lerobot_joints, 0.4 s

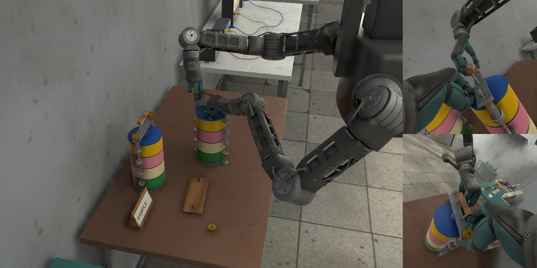R joints 54 40 -40 73 94 -98 -78, 568 -266 277, 0 0 -100, -21 98 0, 28, tips 15 25 124, 24 68 126, 6 69 126, -10 40 66. L joints 36 7 -67 101 -8 -57 50, 505 -174 238, 40 -26 -88, -75 46 -47, 0, tips 17 -50 119, 27 -55 127, 5 -42 121, -10 -42 60. Torso joints 408. Base. Camera 430 1193 1125, 7 -81 -58, -100 -8 -1
{"right_j1.pos": 54.0, "right_j2.pos": 40.1, "right_j3.pos": -40.0, "right_j4.pos": 73.2, "right_j5.pos": 93.7, "right_j6.pos": -97.6, "right_j7.pos": -78.2, "right_grip.pos": 29, "right_thumb_x.pos": 15.1, "right_thumb_y.pos": 25.3, "right_thumb_z.pos": 124.3, "right_index_x.pos": 24.2, "right_index_y.pos": 68.3, "right_index_z.pos": 125.6, "right_middle_x.pos": 6.1, "right_middle_y.pos": 68.7, "right_middle_z.pos": 125.9, "right_ring_x.pos": -9.7, "right_ring_y.pos": 40.5, "right_ring_z.pos": 65.5, "left_j1.pos": 35.8, "left_j2.pos": 7.4, "left_j3.pos": -66.9, "left_j4.pos": 100.7, "left_j5.pos": -8.2, "left_j6.pos": -57.4, "left_j7.pos": 49.7, "left_grip.pos": 0, "left_thumb_x.pos": 16.8, "left_thumb_y.pos": -50.0, "left_thumb_z.pos": 118.9, "left_index_x.pos": 26.9, "left_index_y.pos": -55.4, "left_index_z.pos": 127.1, "left_middle_x.pos": 5.0, "left_middle_y.pos": -42.2, "left_middle_z.pos": 121.2, "left_ring_x.pos": -10.0, "left_ring_y.pos": -41.7, "left_ring_z.pos": 59.6, "t1.pos": 407.9, "forward.pos": 0.0, "left.pos": 0.0, "turn_left.pos": 0.0}

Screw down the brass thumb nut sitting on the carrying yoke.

{"right_j1.pos": 53.7, "right_j2.pos": 40.3, "right_j3.pos": -40.0, "right_j4.pos": 73.7, "right_j5.pos": 93.5, "right_j6.pos": -97.4, "right_j7.pos": -77.7, "right_grip.pos": 18, "right_thumb_x.pos": 15.1, "right_thumb_y.pos": 28.2, "right_thumb_z.pos": 124.3, "right_index_x.pos": 23.7, "right_index_y.pos": 60.2, "right_index_z.pos": 125.7, "right_middle_x.pos": 6.6, "right_middle_y.pos": 63.5, "right_middle_z.pos": 125.5, "right_ring_x.pos": -9.7, "right_ring_y.pos": 40.5, "right_ring_z.pos": 65.0, "left_j1.pos": 35.5, "left_j2.pos": 7.2, "left_j3.pos": -67.5, "left_j4.pos": 99.4, "left_j5.pos": -8.2, "left_j6.pos": -57.7, "left_j7.pos": 49.5, "left_grip.pos": 0, "left_thumb_x.pos": 14.2, "left_thumb_y.pos": -42.5, "left_thumb_z.pos": 121.6, "left_index_x.pos": 25.2, "left_index_y.pos": -50.6, "left_index_z.pos": 125.9, "left_middle_x.pos": 5.4, "left_middle_y.pos": -48.9, "left_middle_z.pos": 124.6, "left_ring_x.pos": -10.0, "left_ring_y.pos": -41.7, "left_ring_z.pos": 60.1, "t1.pos": 407.1, "forward.pos": 0.0, "left.pos": -0.1, "turn_left.pos": 0.0}
